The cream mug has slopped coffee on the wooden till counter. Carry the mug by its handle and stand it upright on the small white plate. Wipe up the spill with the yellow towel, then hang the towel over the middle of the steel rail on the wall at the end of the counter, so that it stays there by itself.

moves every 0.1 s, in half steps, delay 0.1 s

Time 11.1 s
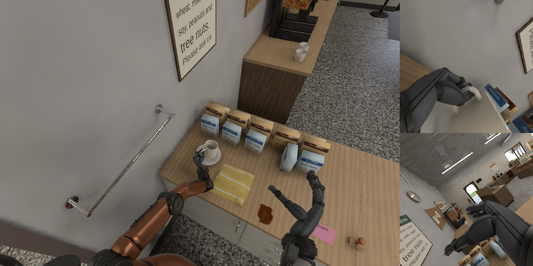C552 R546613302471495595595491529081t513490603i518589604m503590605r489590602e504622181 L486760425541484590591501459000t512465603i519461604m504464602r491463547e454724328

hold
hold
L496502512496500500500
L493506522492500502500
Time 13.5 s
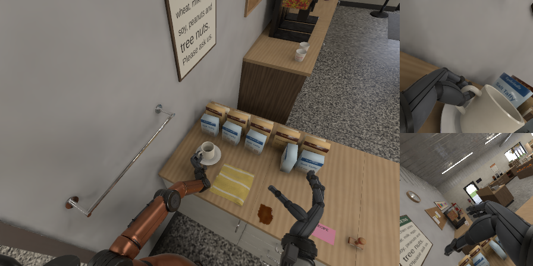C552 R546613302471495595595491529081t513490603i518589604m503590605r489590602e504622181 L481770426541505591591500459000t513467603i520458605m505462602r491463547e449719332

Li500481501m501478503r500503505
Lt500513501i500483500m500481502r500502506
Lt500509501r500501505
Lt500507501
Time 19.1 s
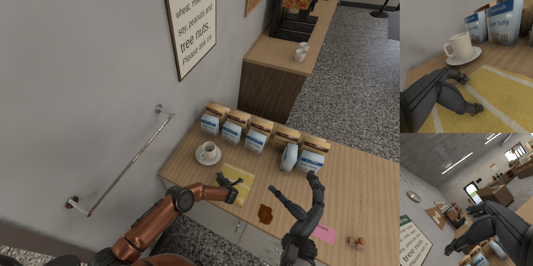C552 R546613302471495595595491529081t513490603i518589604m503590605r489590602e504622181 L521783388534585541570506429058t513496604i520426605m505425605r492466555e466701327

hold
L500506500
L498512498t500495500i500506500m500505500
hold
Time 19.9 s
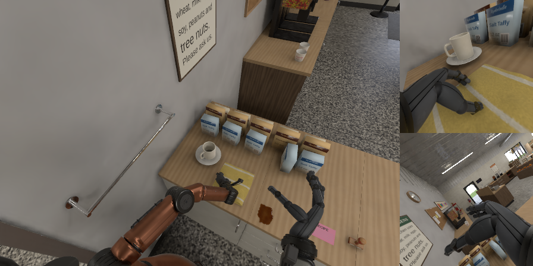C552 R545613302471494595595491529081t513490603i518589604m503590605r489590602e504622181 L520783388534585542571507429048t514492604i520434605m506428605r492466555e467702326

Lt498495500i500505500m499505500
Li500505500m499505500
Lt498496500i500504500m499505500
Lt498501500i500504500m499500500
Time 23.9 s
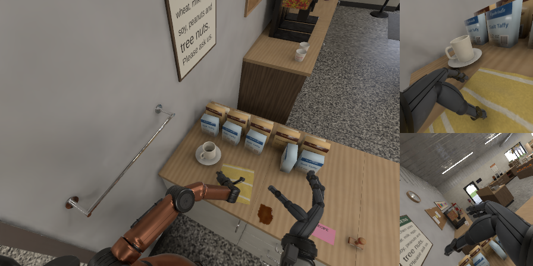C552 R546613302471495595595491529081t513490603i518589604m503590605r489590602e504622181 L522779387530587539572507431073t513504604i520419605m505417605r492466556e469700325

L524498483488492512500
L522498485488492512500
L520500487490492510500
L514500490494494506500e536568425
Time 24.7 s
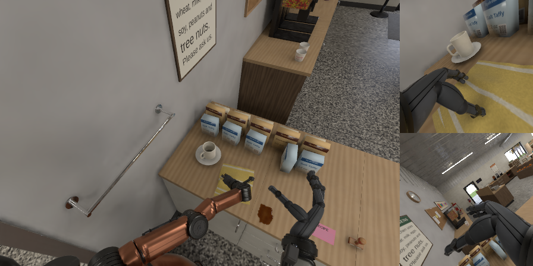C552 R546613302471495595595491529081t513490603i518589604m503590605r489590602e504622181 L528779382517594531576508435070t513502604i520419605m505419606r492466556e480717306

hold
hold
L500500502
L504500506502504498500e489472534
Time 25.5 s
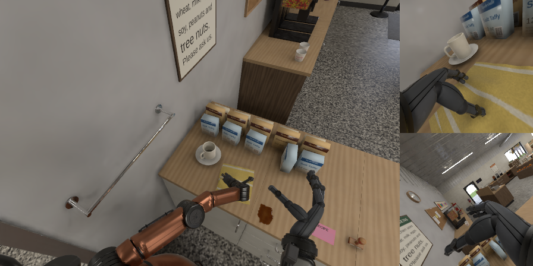C552 R546613302471494595595491529081t513490603i518589604m503590605r489590602e504622181 L528780384521593531571507430070t513502604i520419605m505419606r492466556e474707318

L500510504500508498500
L500514502
L500512502
L500512500
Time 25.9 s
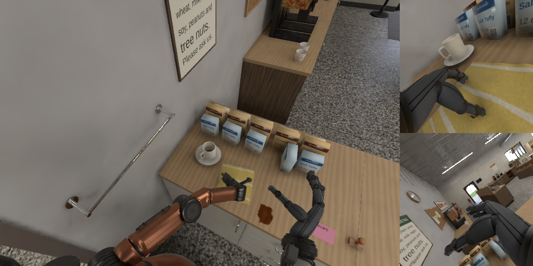C552 R546613302471495595595491529081t513490603i518589604m503590605r489590602e504622181 L528782385524592530567507426070t513502604i520419605m505419606r492466556e474708318

L500510498
hold
hold
Lt498499500
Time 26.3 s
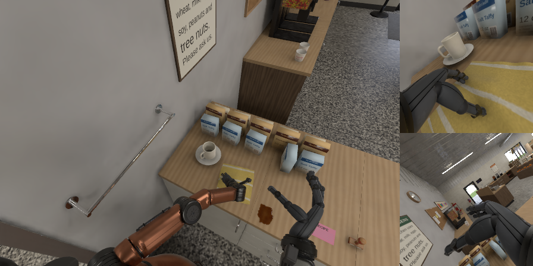C552 R545613302471494595595491529081t513490603i518589604m503590605r489590602e504622181 L528783385524592530567506426071t514503604i520419605m505419606r492466556e474709318

hold
Lt498498500i500501500
L500510498500502500500t499486501i500507501m500506500r500500499
L500510498498502500500t500472500i499514501m500513499r500500497
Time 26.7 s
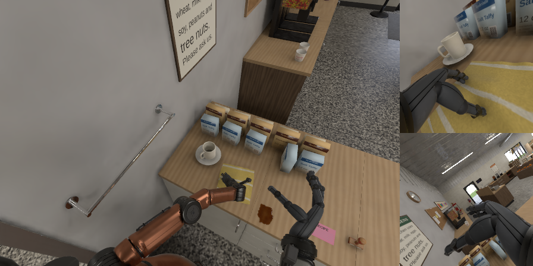C552 R545613302471494595595491529081t513490603i518589604m503590605r489590602e504622181 L528783385525592530567506426070t514502604i520420605m505419606r492466556e473708319

Lt501459494i499520499m499520497
Lt501463491i499519498m499519497r500500497
Lt500473489i499520496m499521496r500500498
Lt500489495m500515498r500500498
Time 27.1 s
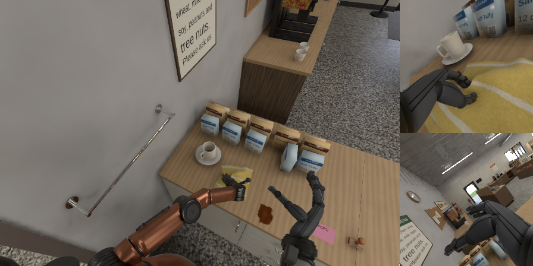C552 R546613302471495595595491529081t513490603i518589604m503590605r489590602e504622181 L528783385525592529567505426011t516464600i519443604m505437603r492466552e473708318

L500506498500500502500t499501500i500502499m500507500r500499500
L500506498t498513504i501494501m500499501r500500503
L500506496500498500500t497525505i501485502m500490502r500500504
Lt497520504i501490502m500493502
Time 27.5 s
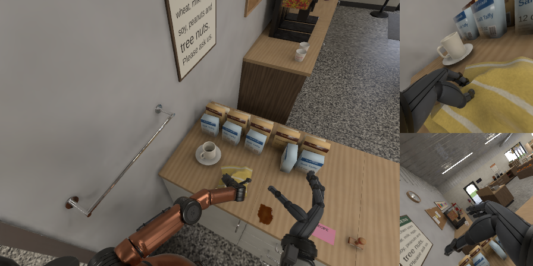C552 R546613302471494595595491529081t513490603i518589604m503590605r489590602e504622181 L528783385524592530567507426021t514474603i519441605m505441603r492466554e474709318

L500506498500500500500t498514502i501493501m500491503
L500508498500500502500t498507501i500501500m500497502r500500501
L500508498502500502500t497506501i500501500
Lt498501501i500504500m500503501
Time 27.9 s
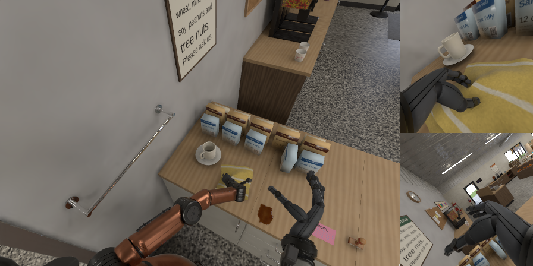C552 R545613302471494595595491529081t513490603i518589604m503590605r489590602e504622181 L528783385523592531567508426035t514483604i520436605m506435605r492466555e474709317

L500510498500498502500t499489498i500505499m499505499r500500499
L500510496500498504500t500476493i499510497m499511496r500500497
L498510496502498504500t502465486i498516496m499517494
Lt503471486i498515496m499516495r500500498
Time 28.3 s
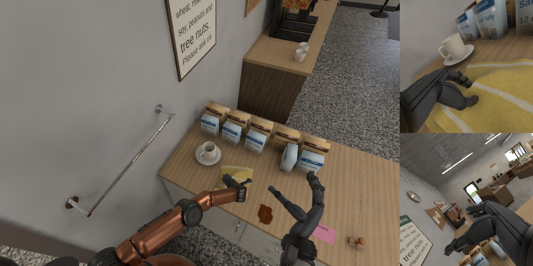C552 R546613302471495595595491529081t513490603i518589604m503590605r489590602e504622181 L528784385521592533568510427006t514464600i519447603m505443602r492466553e475712315

L500506498502500502500t502480489i499511497m500513496r500500498
L500506498502498502500t503480489i499512496m500513496r500500498
L500506498504498502500t503479489i499512496m500513496r500500498
Li499513496r500500498
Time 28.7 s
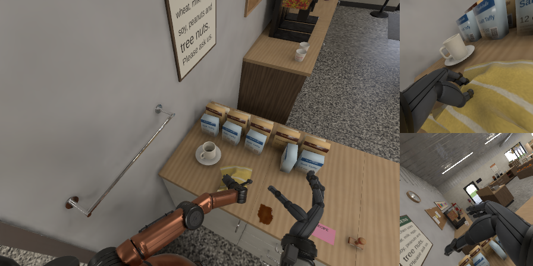C552 R546613302471494595595491529081t513490603i518589604m503590605r489590602e504622181 L528784385520592534568512428002t514462600i519448604m506447602r492466551e476714313

L500504498500498502500t502482491i499512496m499510497r500500498
L498504498500498502500t502486494i499511497m499508498r500499498
Lt501492497i499508498m499505499r500499498
Lt501491497m499506499
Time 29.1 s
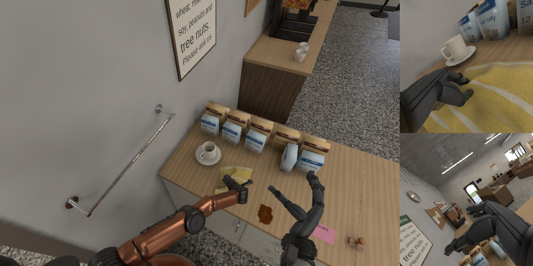C552 R546613302471494595595491529081t513490603i518589604m503590605r489590602e504622181 L528784385518592536569514429001t514462601i519448605m506449603r492465548e477716311

L500506498t503480489i498514494m499511495r500499499
Lt504475485i498517493m499514494
hold
hold
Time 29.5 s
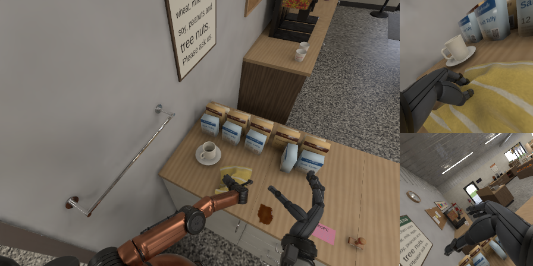C552 R546613302471494595595491529081t513490603i518589604m503590605r489590602e504622181 L528784385518592536569514429000t514462601i519448605m507450603r492464547e477716311

Lt503475485
Li498518493
Lr500499499
Lt503474484m497514493
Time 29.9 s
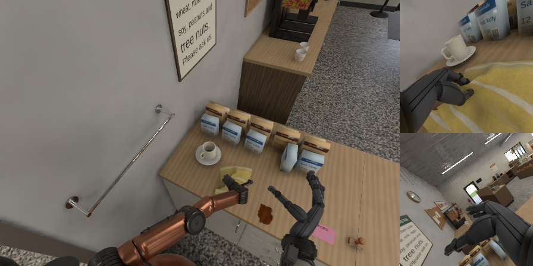C552 R546613302471494595595491529081t513490603i518589604m503590605r489590602e504622181 L528784385518591536569514429000t515462601i520449605m507450603r492464547e477716311

Lm497515493
hold
Li496518492
hold
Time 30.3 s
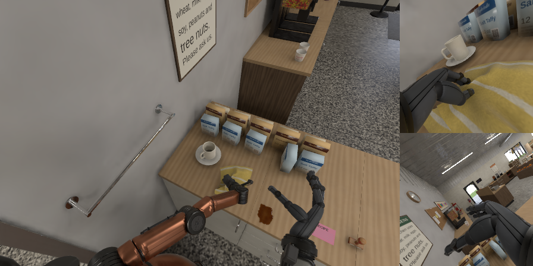C552 R546613302471494595595491529081t513490603i518589604m503590605r489590602e504622181 L528784385518592536569514429000t515462601i522449605m508450604r492463546e477716311

Lt502473484
hold
L508506486500506498500
L517506469500512496500
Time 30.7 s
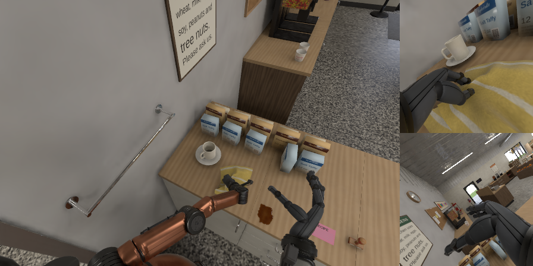C552 R546613302471494595595491529081t513490603i518589604m503590605r489590602e504622181 L528784384519591536568514428000t516462602i522449605m508450604r492463546e477714312

L531506451498518494500t502473483
L540504435500524492500
L546504427500526490500
L548502427500526490500
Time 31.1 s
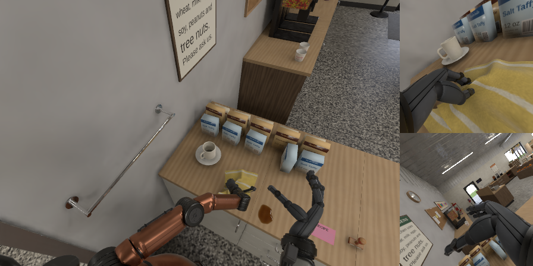C552 R546613302471494595595491529081t513490603i518589604m503590605r489590602e504622181 L535783374528590533558512419000t516462602i522449605m508450604r492463546e477703316

L548502427500526490500
L548502427500526490500
L548500427500526490500
L548500427500526492500
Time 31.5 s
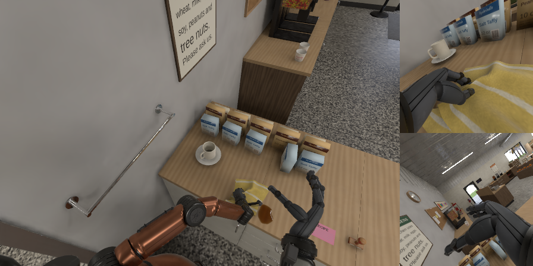C552 R546613302471495595595491529081t513490603i518589604m503590605r489590602e504622181 L546783358540587527542509410000t516462602i522449605m508450604r492463546e480698313

L546500427500526492500
L546498429500526490500
L546496431502524490500
L546496431502524490500
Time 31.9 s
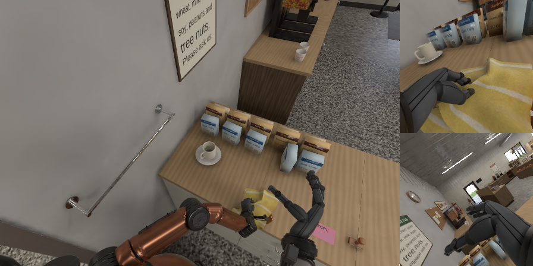C552 R546613302471495595595491529081t513490603i518589604m503590605r489590602e504622181 L557783343550584519525507403000t516462602i522449605m508450604r492463546e483696308

L542496437500526490500
L534500447500526490500
L531504461502520492500
L529506473500514496500m496515493
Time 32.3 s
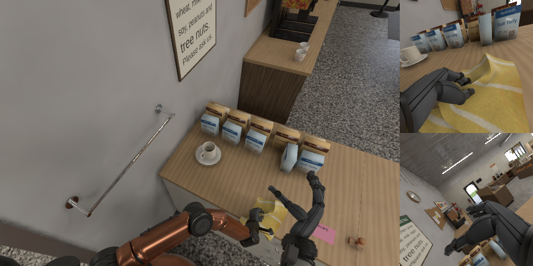C552 R546613302471495595595491529081t513490603i518589604m503590605r489590602e504622181 L566782330559580510507507401000t516462602i522449605m508450604r492463546e486697304

L532500489500508498500
L536498501
L533498519i495519492
L525500533m500515492
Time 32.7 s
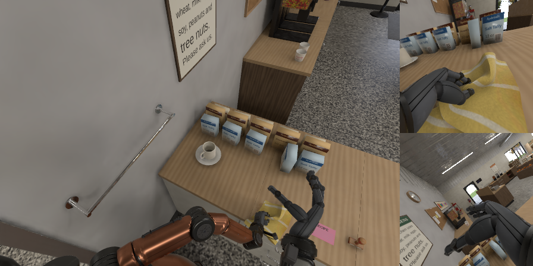C552 R546613302471495595595491529081t513490603i518589604m503590605r489590602e504622181 L573782328560580507502507400000t515462602i522449605m504451604r492463546e487701301

L513500542
L499502544
L481506541m503514493
L469506533t503471482
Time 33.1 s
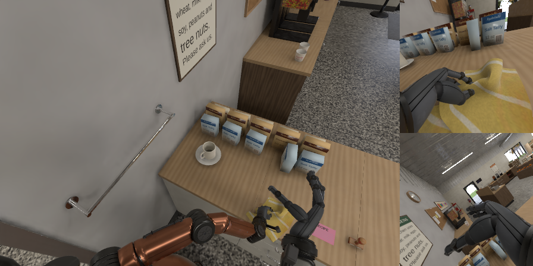C552 R546613302471494595595491529081t513490603i518589604m503590605r489590602e504622181 L575782337560580507502507400000t515463602i525450605m501452603r492463546e485703303

L458510515
L452512495
L453512473
L461514455
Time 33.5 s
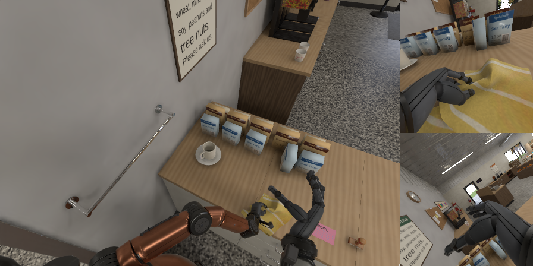C552 R545613302471494595595491529081t513490603i518589604m503590605r489590602e504622181 L567782338560579508503508400000t515463602i525450605m501452604r492463546e483697309

L478514443
L496512436
L516508443
L535504457
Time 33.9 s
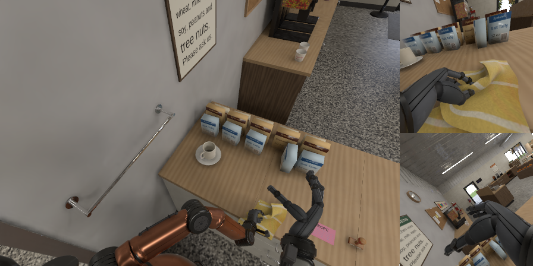C552 R545613302471495595595491529081t513490603i518589604m503590605r489590602e504622181 L565782326560579508503508400000t515463602i525450605m501452604r492463546e485695305

L548502485
L554498508
L551496534
L544496555
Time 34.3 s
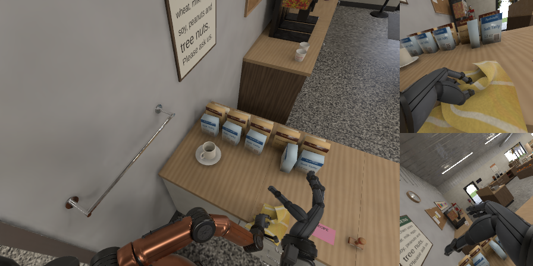C552 R546613302471494595595491529081t513490603i518589604m503590605r489590602e504622181 L574782326560580507502507400000t514463602i525451605m501452604r492463546e488701299

L522496567
L500500568
L476502557
L455504537
